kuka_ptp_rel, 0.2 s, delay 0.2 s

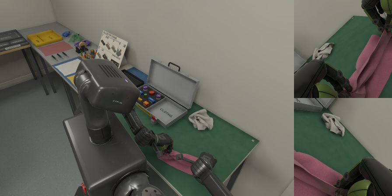R joints 65 42 -95 118 -159 56 -112, 447 -68 64, 13 6 -99, 88 46 14, 0, tips 18 45 124, 27 51 126, 5 39 121, -10 43 56, -22 42 51. L joints 52 40 -95 135 3 -95 94, 357 102 64, 15 0 -99, -99 0 -15, 0, tips 17 -42 123, 26 -53 125, 7 -51 124, -10 -43 56, -22 -42 51. Torso joints 456. Base. Camera -51 -407 937, 39 68 -62, 86 -52 -2

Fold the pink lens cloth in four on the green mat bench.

R: PTP_REL {A1 -7.19, A2 0.20, A3 6.04, A4 -0.75, A5 -1.55, A6 -0.05, A7 -4.65}
L: PTP_REL {A1 -1.32, A2 -1.08, A3 -1.44, A4 -1.52, A5 -1.92, A6 -0.36, A7 1.74}
